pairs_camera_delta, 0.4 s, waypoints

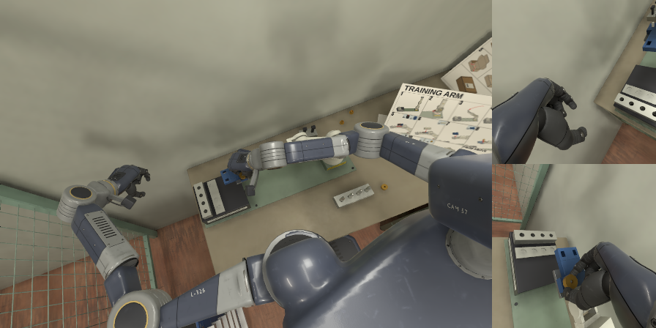R -13 37 847, 13 40 91, -91 -31 26, 10, tips 14 29 124, 15 63 125, 7 44 64, -10 41 57, -22 41 52. L -331 72 786, 13 39 91, -17 91 -37, 21, tips 15 -22 124, 15 -72 125, 6 -43 74, -10 -40 66, -22 -39 60. Base. Camera 1065, -13 -39 -91

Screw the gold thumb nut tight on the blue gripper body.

R: position x=-1 y=+0 z=+0 rotation rx=+6.4 ry=+17.6 rz=+40.5 grip=-10 thumb thumb_x=+4 thumb_y=+20 thumb_z=-6 index index_x=+3 index_y=-19 index_z=-6 middle middle_x=+0 middle_y=+1 middle_z=-1 ring ring_x=-1 ring_y=+0 ring_z=+0 little little_x=+0 little_y=+1 little_z=-1 | L: position x=+0 y=+0 z=+0 grip=+1 thumb thumb_x=+0 thumb_y=+0 thumb_z=+0 index index_x=+0 index_y=+0 index_z=+0 middle middle_x=+0 middle_y=+0 middle_z=+0 ring ring_x=+0 ring_y=+0 ring_z=+0 little little_x=+1 little_y=+0 little_z=-1 | base forward=+0 left=+0 turn_left=+0.0
